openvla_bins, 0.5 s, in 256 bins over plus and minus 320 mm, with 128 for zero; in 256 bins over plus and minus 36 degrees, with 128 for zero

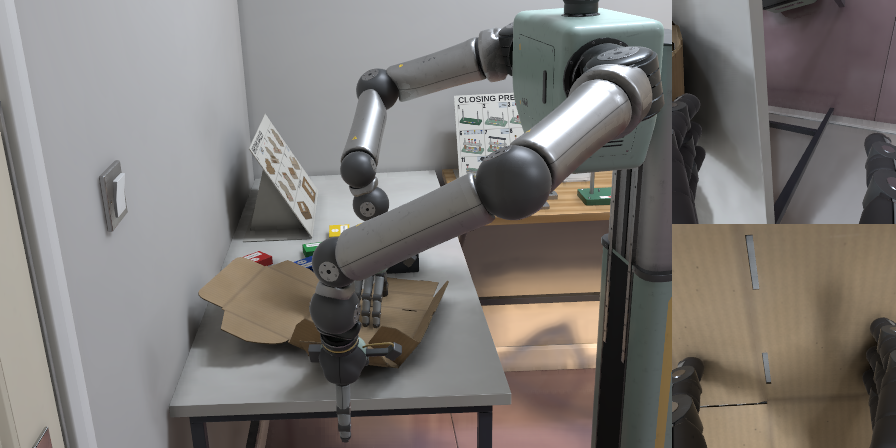R 86 177 1772, 6 94 34, -31 34 -89, 126, tips 0 -75 145, 23 74 147, 0 74 146, -23 74 147. L 22 291 1386, 10 70 71, -9 71 -70, 126, tips 0 76 145, 23 -73 147, 0 -74 147, -23 -74 146. Base. Camera 1598, -6 -94 -34

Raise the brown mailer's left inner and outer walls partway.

128 128 128 128 128 128 236 128 128 128 128 128 128 128 128 128 128 128 128 123 106 143 114 158 141 255 128 128 128 128 127 128 128 128 128 128 128 128 128 128 128
